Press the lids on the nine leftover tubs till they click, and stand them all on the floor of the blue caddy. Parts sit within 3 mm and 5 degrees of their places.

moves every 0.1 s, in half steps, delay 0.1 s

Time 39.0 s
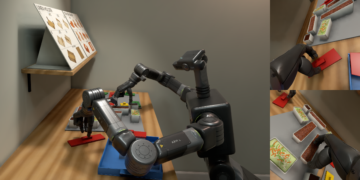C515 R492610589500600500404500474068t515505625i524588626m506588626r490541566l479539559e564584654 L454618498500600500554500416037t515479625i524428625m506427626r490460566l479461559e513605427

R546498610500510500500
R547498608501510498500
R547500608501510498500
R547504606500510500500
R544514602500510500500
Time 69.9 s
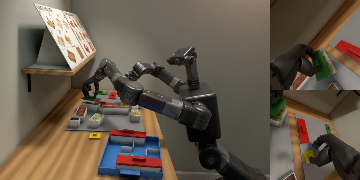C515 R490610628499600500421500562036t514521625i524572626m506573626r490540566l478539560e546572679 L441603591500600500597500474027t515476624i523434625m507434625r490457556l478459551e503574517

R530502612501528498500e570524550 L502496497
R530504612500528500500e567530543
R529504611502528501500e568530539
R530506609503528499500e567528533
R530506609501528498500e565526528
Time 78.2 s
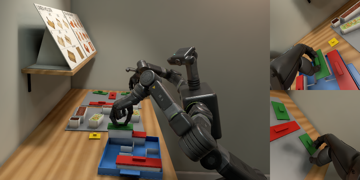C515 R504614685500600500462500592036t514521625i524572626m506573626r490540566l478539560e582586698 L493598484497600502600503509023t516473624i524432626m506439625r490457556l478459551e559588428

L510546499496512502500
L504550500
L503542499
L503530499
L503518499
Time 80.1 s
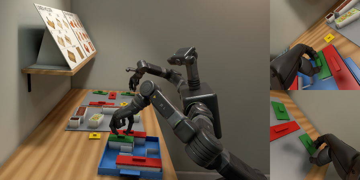C515 R504614685500600500462500592036t514521625i524572626m506573626r490540566l478539560e582586698 L494608484498600500600502501033t516478624i524427626m506433625r490458556l478459551e564592427

hold
Lm501499501r500500504l500500503
Lr500500502l500500502
Lr500500502 B500501501
B499510508
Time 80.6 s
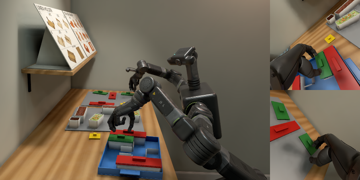C515 R505614685500600500462500592036t514521625i524572626m506573626r490540566l478539560e582586698 L494605484499600500600501502049t515485624i524421625m506421625r490459564l478460557e562591427

Lr500500502l501500501 B497524521
B495540535
B494548543
Ll500500501 B494549543
B495539534
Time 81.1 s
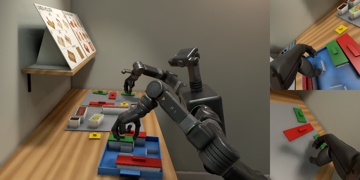C515 R494614661500600500454500589036t515521625i524572626m506573626r490540566l478539560e570586681 L501605460499600500599501510049t515485624i524421625m507421626r490459566l479461559e575591409

B497523520
L500492516
hold
hold
hold
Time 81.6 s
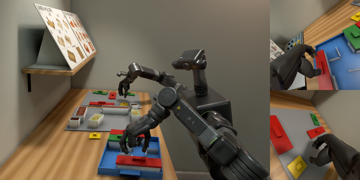C515 R488614642500600501448500585036t515521625i524572626m506573626r490540566l478539560e563586667 L508605442499600500599501517049t515485624i524421625m507421626r490459566l479461560e583591396

hold
hold
hold
hold
R506500521500506500500 L487498521t500497500i499503500m500504500
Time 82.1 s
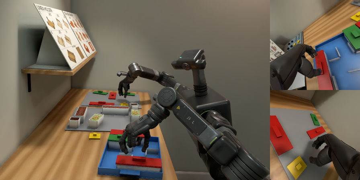C515 R488614643500600500448500585036t515521625i524572626m506573626r490540566l478539560e562586667 L508605442499600500599501517049t515485624i524421625m507421626r490459566l479461560e584591397

R510500543500514500500 L473500543t500495500i499505500m500506500
R512502572500524500500 L455500569500502500500i500505500
R514502590500532500500 L442500587t500499500i500501500m500501500
R518502601500536500500 L434500596500504500500t500494499i500503500m500503499r500500499l500500499
R518502604500536500500 L435500598t500499500i500502500m500501500r500501500l501500500e390472547
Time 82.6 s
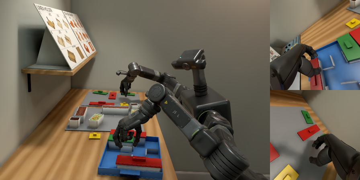C515 R490614656500600500462500592036t515521625i524572626m506573626r490540566l478539560e566588669 L499606455500600500599500516040t515481624i524426625m507427626r490459566l479461560e568587400

R519504605500536500500 L437500596500502500500t500496499m500503499r500501499e394470556
R519502602502536501500 L435498595499502502500t501490498i499506499m499505498r500500497l500500498e401470564
R518502601502536501500 L435500595t500501500i500501500m500499500r499500500l500501500
R517500595502534501500 L436500593502504501500t500503501i500499500r500500501l500500501
R516502578500528500500 L436506593l500500501
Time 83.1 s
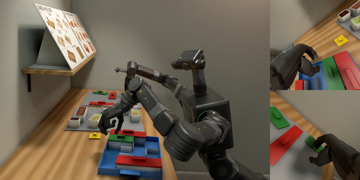C515 R494616682500600500493500600036t515521625i524572626m506573626r490540566l478539560e571590670 L482606480500600499599500514027t516473623i523431625m506431624r490460564l479461558e541580415

R511500555502520501500 L436512590
R506498527503510500500 L439528587500502503500
R503496508 L446544580e446510573
L458550559500502500500e462514555
L474542538502502501500
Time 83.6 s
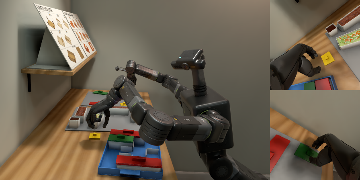C515 R496617695500600500508500600036t515521625i524572626m506573626r490540566l478539560e570591670 L465612503500600500599500512036t515478624i524428625m507427625r490460566l478461560e523580435

L488526516
hold
hold
hold
L501498499
hold
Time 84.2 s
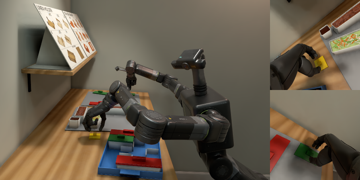C515 R496616695500600500508500600036t515521625i524572626m506573626r490540566l478539560e570590670 L462618509500600500599500511036t515478624i524428625m507427625r490460566l478461560e520582440

R501502496t500507500i500494500m500494500 L501504499t500495500i500504500m500505500
R501512493499498501500 L503514497
R501520493499496501500t500507500i500493500m500494500 L503522497t500495500i500504500m500505500
R502522494t500506500i500493500m500494500 L503524497t500496500i500504500m500505500
R503516497t500505500i500493500m500494500 L503518497t500496500i500504500m500505500
Rt500506500i500493500m500494500 Lt500496500i500504500m500505500
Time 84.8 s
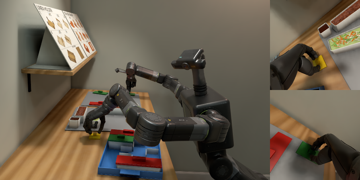C515 R496620694500600499506501600020t515529625i524564626m506565626r490540566l478539560e572591670 L461622509500600500599500511025t515473624i524433625m507433625r490460566l478461560e520584439

Rt500506500i500493500m500494500 Lt500496500i500505500m500505500
Rt500501499i499498499m500494499 Lt500496500i500505500m500505500
Rt501506498i499496499m500498499r500500499l501500499 Lt500496500i500505500m500505500
Rt501510497i499496498m500498498r500500497l501500497 Lt499501500i500505500m500501500
Lt500498499i500501500m500502499
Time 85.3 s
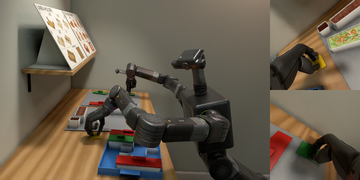C515 R496622694500600499506501600013t515531625i524559626m506559626r490540566l478539560e572592670 L462623508500600500599500511014t516468625i524439626m507440626r490460566l478461560e520585439

Rt501508498r500500497l501500497 Lt500493498i500501499m499503498r500500498l500500498
Rr500500497l501500497 Lr500500497l501500497
hold
Li499503499m500503499r500500497l501499497
Rr500501498l500501499 Lt500495499
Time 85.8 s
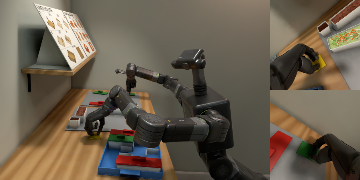C515 R496622694500600499506501600012t515533625i524559626m507560626r490540561l479539555e572592670 L462623508500600500599500511012t516467624i524439625m506441625r490460563l479461557e520585439

R501488499 L496488502500502500500r500499498l500499498
R501476499 L485470508
R501464499 L470448519500504500500i500502500
R501460499 L455434530500504500500
R501468499 L439430539500506500500
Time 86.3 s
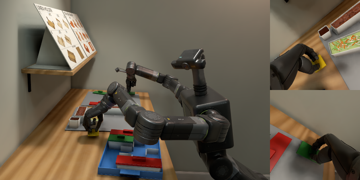C515 R496618694500600499506501600012t515533625i524559626m507560625r490541560l479540554e571591670 L458618510500600500600500509012t515468624i524440625m506441625r490459561l479460555e519583442

L428436546499508501500e478468579
R503494497 L422452549500508503500e477474589
Re500496500 L417466552500508503500i499503499r500499499e479482602
L421478548502508501500t500494498
L439486539502506501500
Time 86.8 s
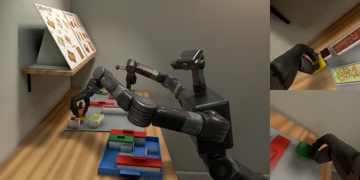C515 R496614694500600499506501600012t515533625i524559626m507560625r490541560l479540554e570590670 L439605523501600499600499503012t516468624i524440626m506441625r490459561l479460554e513575463

L460496524500504503500r499500499l500500499
hold
Lt500495499
L501498496m500502499
L501498498r500500501l501500501
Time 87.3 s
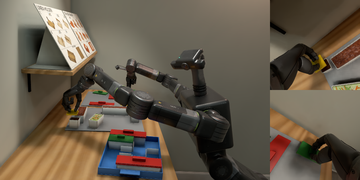C515 R496614694500600499506501600012t515533625i524559626m507560625r490541560l479540554e570590670 L430603528500600500600500499012t516467624i523440626m506441625r490459559l478460554e512575476

Li500502499
L506506502500504500500
L512516508500512500500
L513528509500514500500
L512534508502512501500
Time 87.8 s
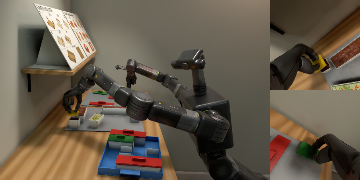C515 R496614694500600499506501600012t515533625i524559626m507560625r490541560l479540554e570590670 L430605529500600499600500496012t516467624i524440625m506441625r490459560l479460555e511576476

L507536504503508500500
L506532500501504498500
L503526500
L503532500
L501536499i499503499
